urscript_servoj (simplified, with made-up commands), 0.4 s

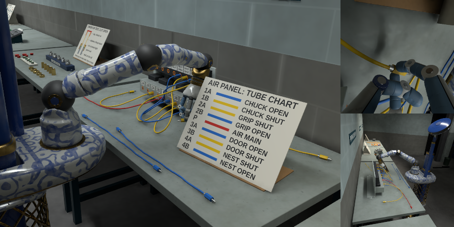R joints 33 63 54 62 -44 95 -147, 562 -90 68, -36 -2 -93, -89 32 34, 18, tips 0 28 102, 10 0 143, -12 1 144. Torso joints 522. Base. Camera -311 -1139 609, 56 75 -36, 80 -60 2
servoj([0.5686, 1.1039, 0.9343, 1.0905, -0.7604, 1.6655, -2.5618])
rq_move(224)
set_thumb([0.000, 0.028, 0.102])
set_index([0.010, 0.000, 0.143])
set_middle([-0.012, 0.001, 0.144])
set_torso([0.522])
set_base([0.000, 0.000, 0.0000])

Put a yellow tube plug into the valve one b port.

servoj([0.4778, 1.0009, 0.9362, 1.0524, -0.8469, 1.7711, -2.5926])
rq_move(227)
set_index([-0.009, -0.001, 0.131])
set_middle([0.008, -0.003, 0.132])
